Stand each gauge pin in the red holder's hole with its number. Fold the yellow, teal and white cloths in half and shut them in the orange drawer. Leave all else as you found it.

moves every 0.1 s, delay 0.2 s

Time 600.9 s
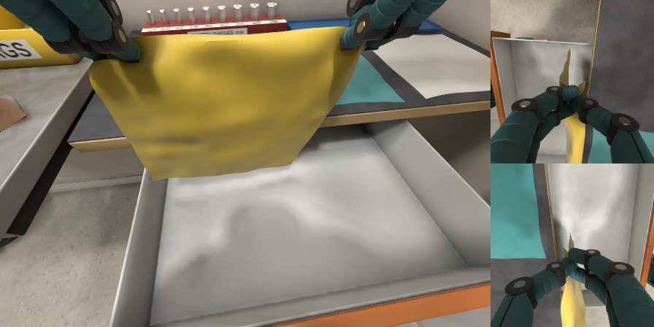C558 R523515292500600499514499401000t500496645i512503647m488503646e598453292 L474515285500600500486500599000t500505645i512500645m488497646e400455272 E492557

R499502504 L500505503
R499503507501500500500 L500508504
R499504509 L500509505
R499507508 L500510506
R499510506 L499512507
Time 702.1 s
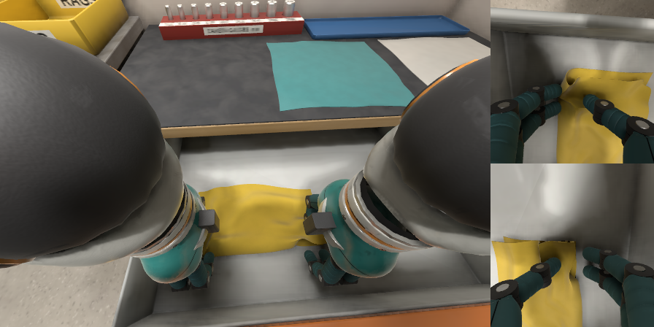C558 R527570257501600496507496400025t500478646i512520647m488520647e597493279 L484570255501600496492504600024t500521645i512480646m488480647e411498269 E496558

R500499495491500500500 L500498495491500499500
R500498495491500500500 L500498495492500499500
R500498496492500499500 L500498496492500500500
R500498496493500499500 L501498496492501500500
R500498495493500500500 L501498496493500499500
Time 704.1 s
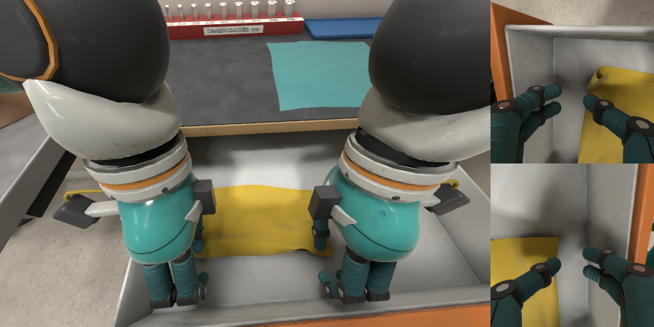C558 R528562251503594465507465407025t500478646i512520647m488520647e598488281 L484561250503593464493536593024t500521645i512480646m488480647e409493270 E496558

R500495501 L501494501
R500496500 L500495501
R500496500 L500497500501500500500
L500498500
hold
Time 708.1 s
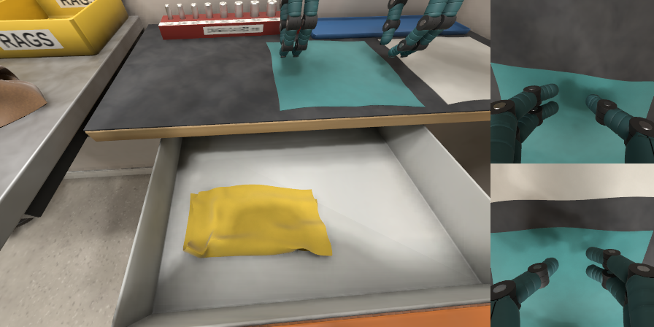C558 R568533337500600499507499400031t500475646i512524647m488524647e613460278 L519533336500600499492501600031t500524645i512476646m488477647e467467283 E496558

R500501501 L500502501
R501504502 L501505502
R502507502e498500501 L502508502
R503508503 L502509502
R503508503 L503510503
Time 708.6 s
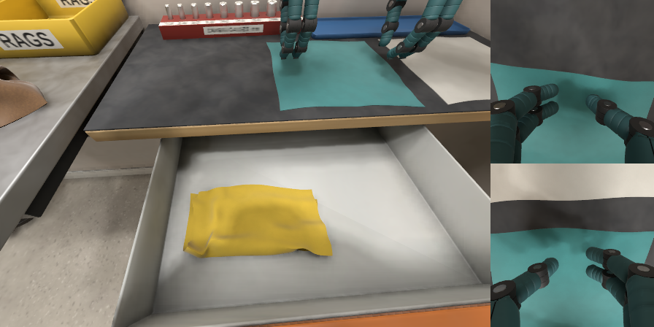C558 R569534337500600499507499400031t500475646i512524647m488524647e613461278 L520534336500600500492500600031t500524645i512476646m488477647e468467283 E496558

R503512502 L503513503
R502510502 L502511502
R501508501 L500508501
R500506500 L500506500
R500504500 L500504500
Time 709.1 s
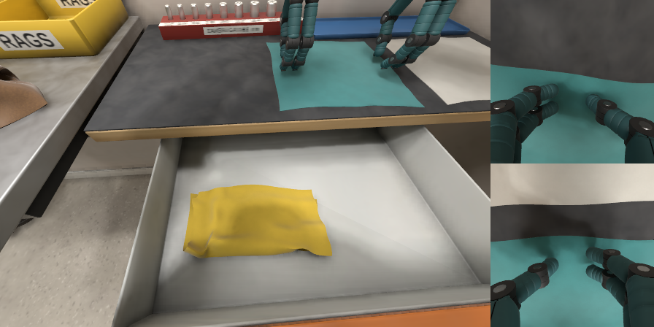C558 R570539338500600499507499400031t500475646i512524647m488524647e611463279 L521540337500600499492501600031t500524645i512476646m488477647e475470280 E496558

L500502500
hold
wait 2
R500500500
R500502500 L500501500
R500503500 L500503500
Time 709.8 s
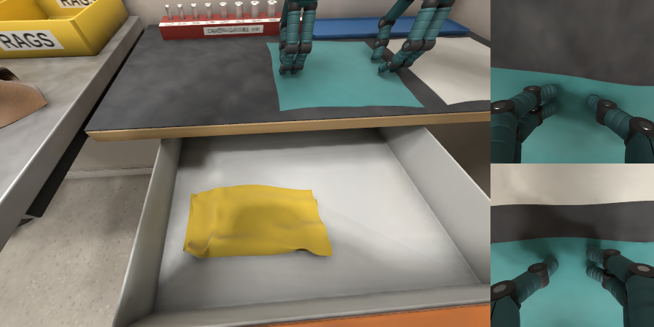C558 R570541339500600499507499400031t500475646i512524647m488524647e611464279 L521542337500600500492500600031t500524645i512476646m488477647e476471279 E496558

R500503500 L501503500
R500502500 L501503500
R500503500
R500503500
Ri500500499 Li500500501
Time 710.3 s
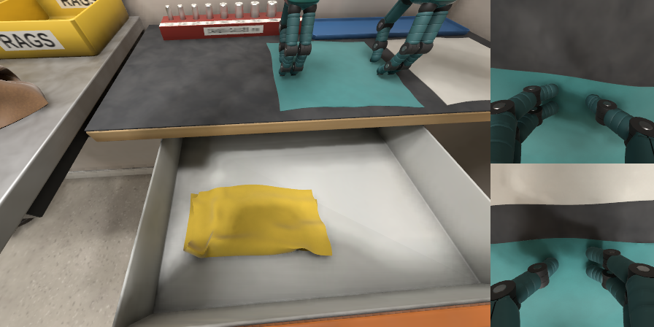C558 R570542339500600499507499400031t500475646i512524647m488524647e611465279 L521542338500600500492500600030t500524645i512476646m488477647e477471278 E496558

Lt500501501
R500503500
L501502500
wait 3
Rt500505500i500496501m500495500 Lt500495500i500505500m500505500
R500502499 L500502500
R500502499500499500500i500496500 Lt500494500m500505500
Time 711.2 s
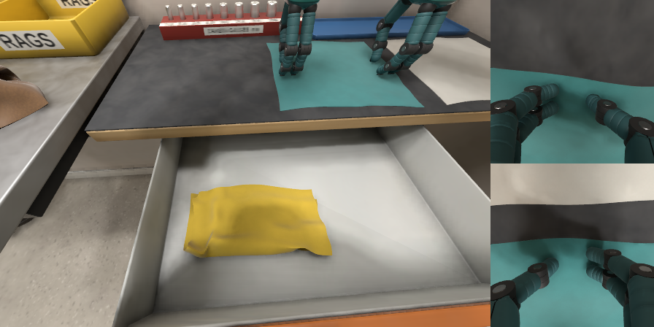C558 R570542339500600500507500400031t500476646i512524646m488524647e611465279 L521542338500600500492500600030t500524646i512477647m488477647e477471279 E496558

Rt500501500i500494500m500494500 Lt500494500i500506500m500505500
Rm500494500 Lt500494500i500501500m500505500
Ri500494500 L500502501t500493499m500505500
Ri500494500m500494500 Lt500493499m500505500
R500503501i500494499m500493499 Lt500494499m500505500
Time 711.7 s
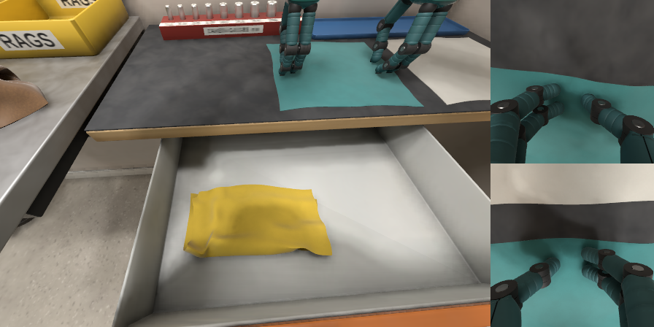C558 R570542338500600500508500400024t500477646i512518647m488518647e612464279 L521542337500600500492500600020t500518646i512478647m488484647e476471279 E496558

Ri500494499m500498499 Lt500495500m500505500
Ri500494499 Lt500495500m500505500
Ri500495500 L500503501m500505500
R500502500t500499500i500496500 Lt500495500m500506500
Ri500496500 Lt500499500m500506500
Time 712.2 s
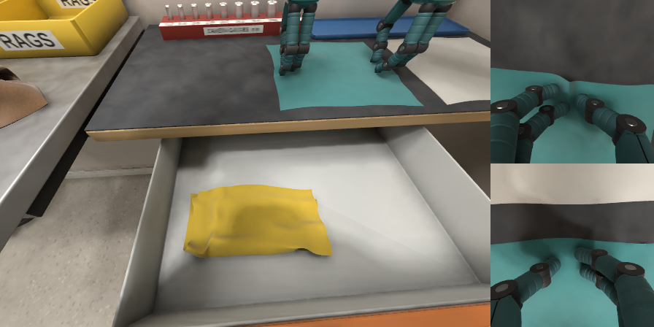C558 R570542339500600500508500400018t500478646i512510646m488516647e611465279 L521542338500600500492500600010t500511646i512477647m488490647e477471279 E496558

R500503500i500495500 L500503500t500498499m500503499
Lt500486493i500512496m500512494
R500503500i500495500 Lt500474485i500521492m500521488
Ri500495500 Lt500469479i500527488m500527484
Rt500513496i500491496m500491497 Lt500477484i500520491m500522487
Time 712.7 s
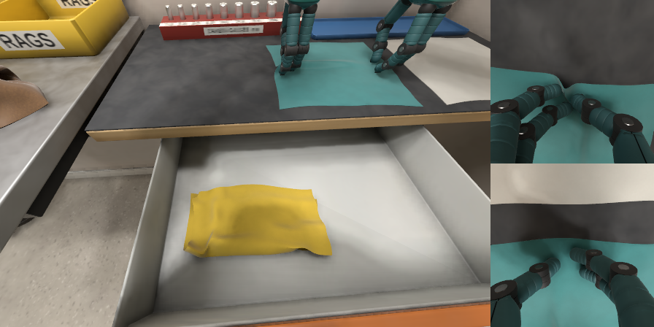C558 R570542339500600500508500400016t500477645i512505647m488515646e611465279 L521542337500600500493500600000t500504643i512483646m488495646e477471279 E496558

Rt500526489i500482489m500481492 L500502500t500482487i500518492m500517490
Rt500534482i500475484m500474488 L500503501
Rt500525486i500480488
Rt500519489i500481489m500487494
Rt500491506i500505504m500508506 L500500500
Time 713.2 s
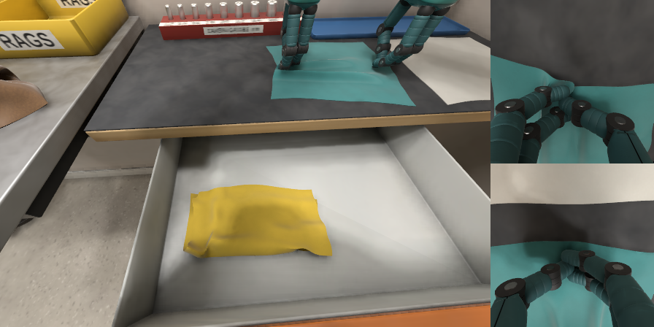C558 R570543338500600500508500400000t500493640i512496642m488501641e611465279 L521542337500600500492500600000t500494638i512489644m488504641e477471278 E496558

Rt500493506i500508504m500506506
Rt500495505m500504505
Rt500499502i500503502m500500502 Lt500483488
Rt500502502m500498502
Rt500503501m500497501 Lm500516492
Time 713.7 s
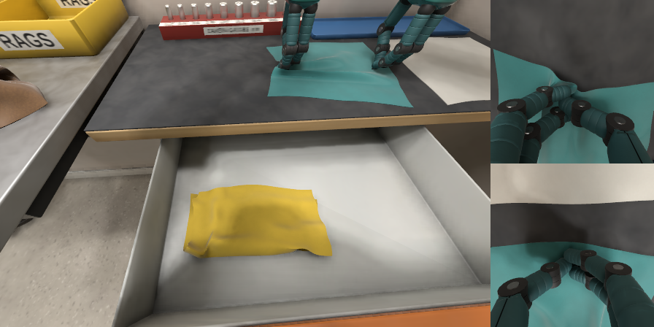C558 R570542339500600500508500400000t500491644i512500645m488503645e611465279 L521542337500600500492500600000t500494638i512491644m488504641e477471279 E496558

Rt500501501i500503501m500500501 Li500517491m500516491
R500502500t500492500i500515500m500515500 Lt500483487
R500501500t500481499i500517500m500526499 Li500518491m500516490
R500499499t500471498i500526500m500536497 L500499501
R500496500t500471498i500526500m500533497
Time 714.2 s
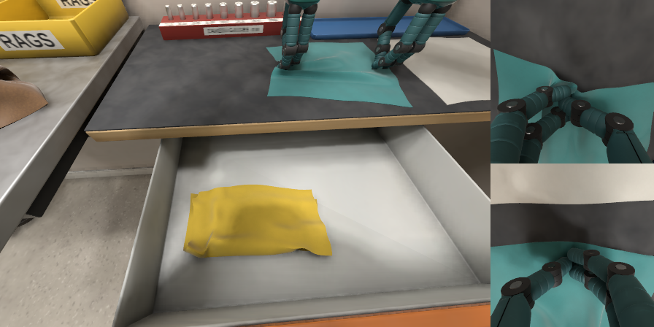C558 R570542339500600500508500400000t500490645i512506646m488506646e611465279 L521542337500600500492500600000t500494639i512490644m488505642e477471279 E496558

R499493500t500484499i500517500m500514499 L500498500t500482487
R498493499t500500501i500507500m500499502 L500497499
R499493499499501500500t500507501i500500501m500492502 L499497500m500516490
R499493499t500507501i500498500 L500498500
R499493500500500500500 L500497500
